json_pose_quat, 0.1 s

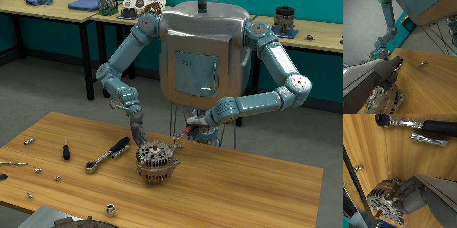R 518 -71 128, 65 76 0, 0 0 -100, 14, tips 16 35 124, 21 63 125, 5 64 125. L 451 92 126, 8 -19 -98, 22 96 -17, 0, tips 55 -99 78, 23 -43 57, 5 -41 56. Base. Camera 1671 512 958, -81 -33 -48, -37 93 -1
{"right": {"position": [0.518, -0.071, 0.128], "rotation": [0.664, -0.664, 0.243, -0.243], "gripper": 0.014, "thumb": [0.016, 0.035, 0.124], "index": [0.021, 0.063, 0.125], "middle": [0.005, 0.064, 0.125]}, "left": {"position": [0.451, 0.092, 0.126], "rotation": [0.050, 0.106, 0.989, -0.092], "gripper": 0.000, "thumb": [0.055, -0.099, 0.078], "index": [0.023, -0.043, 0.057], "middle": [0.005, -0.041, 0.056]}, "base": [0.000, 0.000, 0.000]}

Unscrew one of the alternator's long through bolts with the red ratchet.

{"right": {"gripper": 0.000, "thumb": [0.022, 0.078, 0.098], "index": [0.020, 0.032, 0.109], "middle": [0.005, 0.046, 0.116]}, "left": {"position": [0.451, 0.092, 0.127], "rotation": [0.051, 0.106, 0.989, -0.092], "thumb": [0.056, -0.099, 0.078], "index": [0.023, -0.048, 0.055], "middle": [0.005, -0.046, 0.052]}}
